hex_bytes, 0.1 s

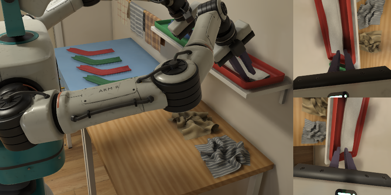R 307 433 903, 55 79 28, 73 -62 30, 16. L 221 435 1109, 59 78 20, -72 62 -31, 16. Base. Camera 1554, 0 50 87, 100 0 0

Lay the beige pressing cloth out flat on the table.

8017F87B4800800800DF87ED80B7AF800800800E05800800800
